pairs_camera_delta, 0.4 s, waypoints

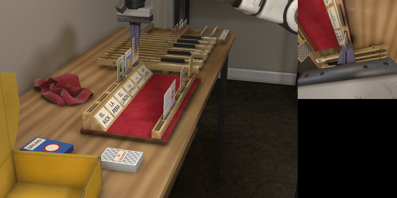R -45 -191 1543, 0 92 39, -96 -11 27, 1. Camera 571, -1 -92 -39

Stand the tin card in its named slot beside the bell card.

position x=+0 y=+15 z=+5 rotation rx=+0.5 ry=+0.1 rz=-0.2 grip=-1
